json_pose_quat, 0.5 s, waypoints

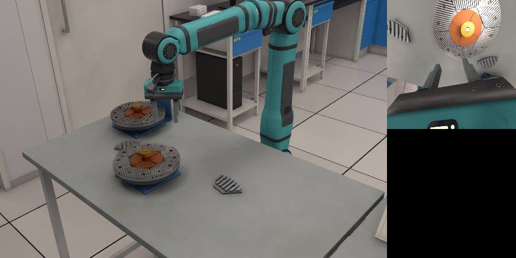R 557 -134 174, 0 0 -100, 49 -87 0, 52. Camera 1467 632 753, -72 -52 -46, -57 82 -4
{"arm": {"position": [0.557, -0.134, 0.174], "rotation": [0.002, 0.967, 0.255, -0.001], "gripper": 0.052}}

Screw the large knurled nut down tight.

{"done": true}
